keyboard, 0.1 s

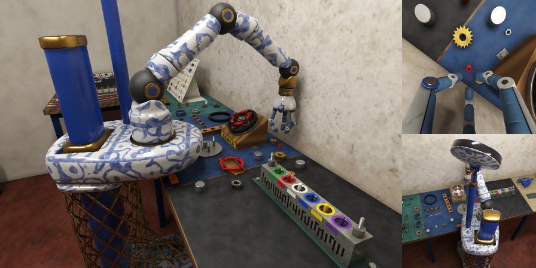R 331 412 939, -1 100 -1, -54 0 84, 28, tips 0 -22 147, 19 11 147, -19 11 147. Base. Camera 509, -2 41 91, 100 4 0

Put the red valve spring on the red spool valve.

> f7 w1 q1
